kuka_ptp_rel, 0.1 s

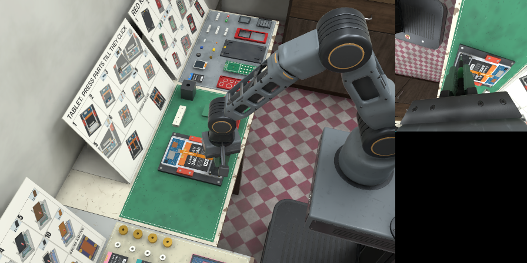R joints -13 25 119 0 36 -106, 442 89 113, 0 0 -100, 87 49 0, 13. Torso joints 522. Base. Camera 294 742 1121, 19 -57 -80, -96 -30 -1

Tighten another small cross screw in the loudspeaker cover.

GRIP(6.9)
